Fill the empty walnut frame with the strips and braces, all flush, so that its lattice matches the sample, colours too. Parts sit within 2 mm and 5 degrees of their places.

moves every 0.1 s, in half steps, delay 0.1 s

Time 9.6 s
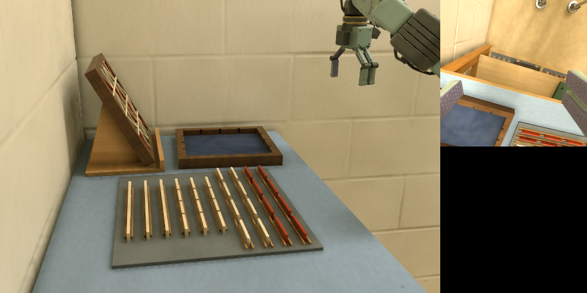C519 R590561571500600500543500410120e600525485

hold
B503499499
B511495498
B523489495
B534483492
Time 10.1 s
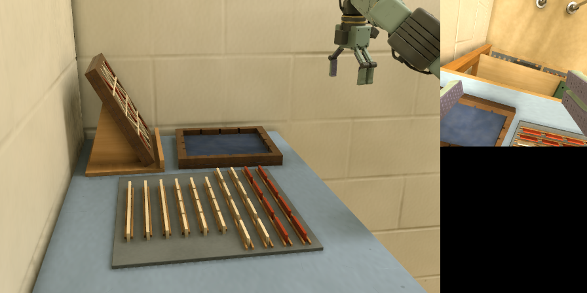C519 R586561572500600500543500410120e595524486

B543479490
B552476489
B558473487
B560472487
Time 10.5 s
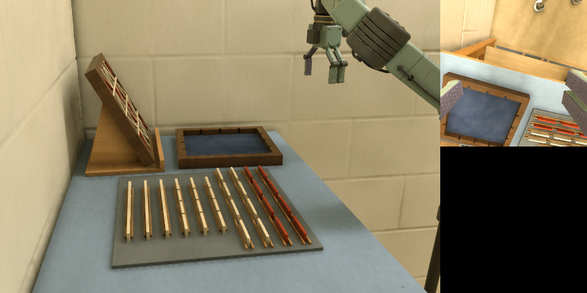C519 R564561576500600500540500408120e571524490

B561471486
B559471487
B557472487
B550476489
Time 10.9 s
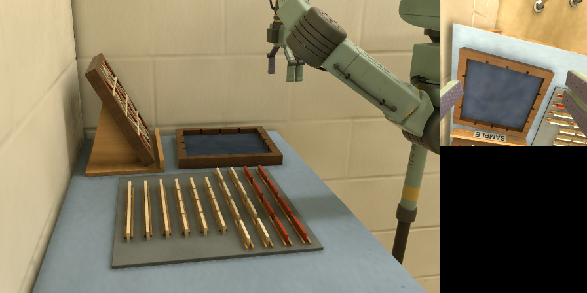C519 R541561582500600500537500407120e549524494

B544480490
B534484492
B523489495
B511494497
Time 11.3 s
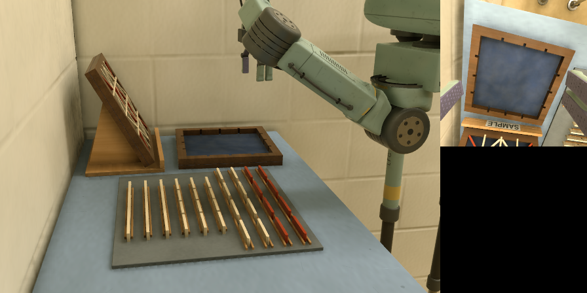C519 R523561587500600500534500406120e525525500

hold
hold
hold
hold
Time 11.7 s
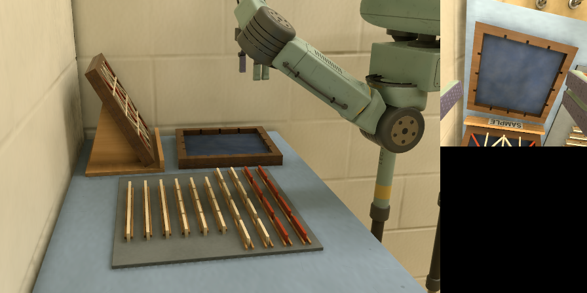C519 R523561587500600500534500406120e524525500

hold
hold
R499500490500500500460e496508493
R496500479500500500460e490520484
R489502460500496500460e486530469
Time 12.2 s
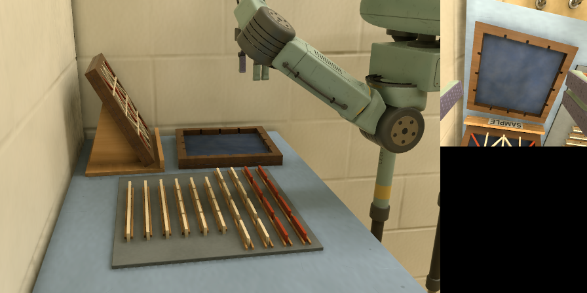C519 R523561586500600500534500406119e523526499

R485502442500494500460e492526452
R480504419500488500460
R478506404500482500460
R476508395499476499460
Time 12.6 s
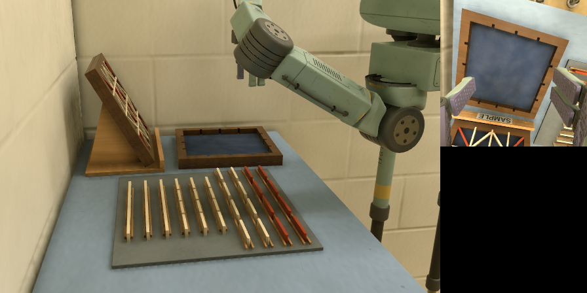C519 R520562575500600501538501408092e523530489

R476508395499472499460
R474510396499466499460e542512409
R474512396499464499460e556500411
R474516399497464500463
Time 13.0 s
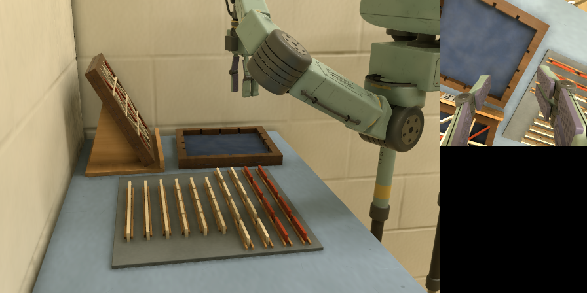C519 R514564551500600501559501419051e532534465

R476516401497462500500
R478516406500462500500
R480518411500464500500
R480520414497462500500
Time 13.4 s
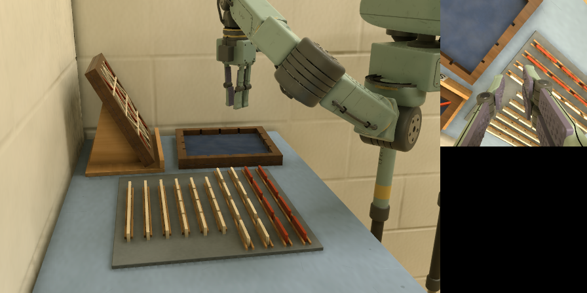C519 R509567533500600501576500435019e540536453

R480520416497462500500
R480522419500462500500
R480524419500464500500
R481526423499464499500
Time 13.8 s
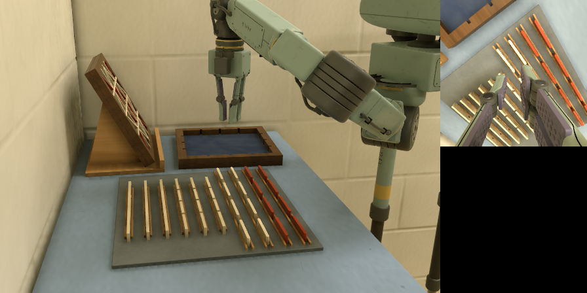C519 R505572513500600501592500461018e553541441

R482530422497462500500
R482532425499462501500
R482536425499462501500
R482546428500462500500
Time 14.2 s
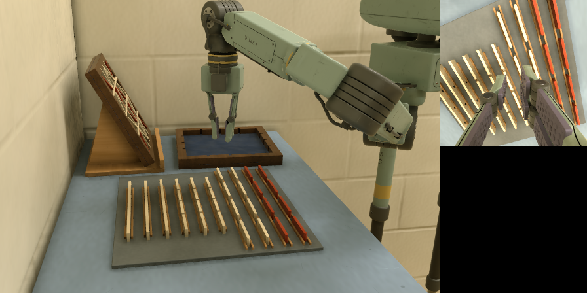C519 R501578497500600500599500487018e561545434

R482554431500464500500
R485558442500470500500
R489556457499478501500
R495548477499486501500
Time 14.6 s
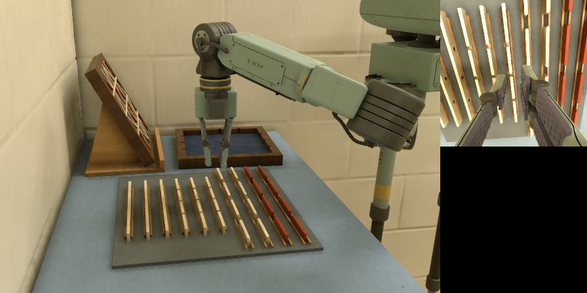C519 R497589484501600501599499511018e567550430

R497536489499492501500
R499522496
R500512497
hold
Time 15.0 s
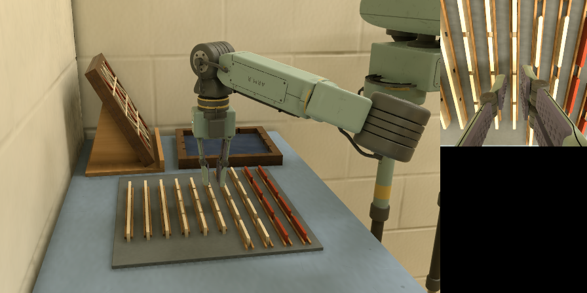C519 R497596482500600500599500516018e568553429

hold
hold
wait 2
R503522500
R503542500
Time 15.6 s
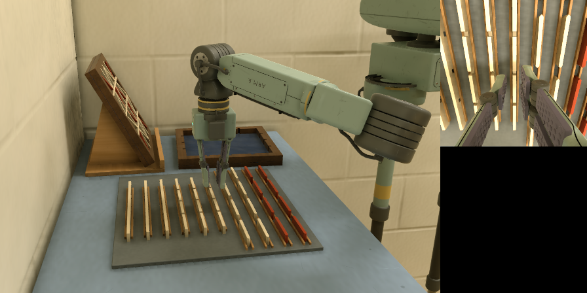C519 R497597482500600500599500516018e568553428

R501546499
R501532499
R500522500
R500516500
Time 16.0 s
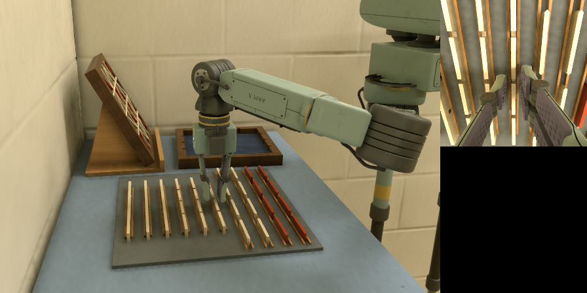C519 R497605482500600500599500516018e569557427

R500510500
hold
hold
R500500500500500500482
hold
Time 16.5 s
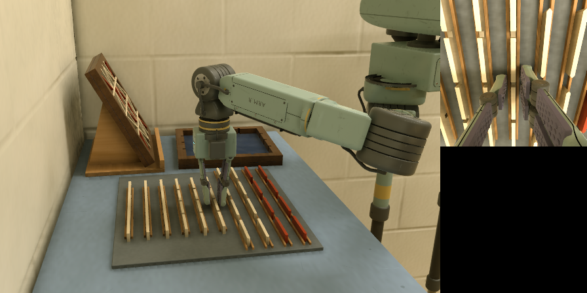C519 R497606482500600500599500516018e569558427

hold
hold
hold
hold
